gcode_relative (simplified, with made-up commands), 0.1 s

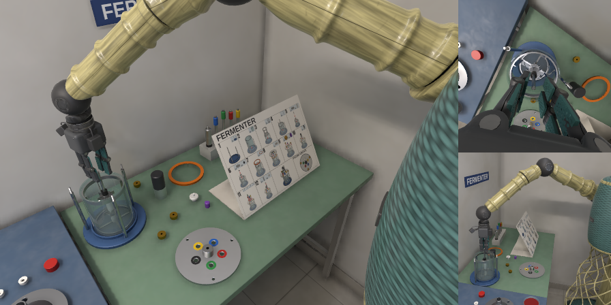R 907 64 231, 1 0 -100, -2 -100 0, 28. Base. Camera 208 408 784, 46 -66 -59, -83 -56 -2

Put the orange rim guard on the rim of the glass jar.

G91 G1 X-1.3 Y-9.6 Z10.5 A0.0 B0.1 C-0.5 S28.1
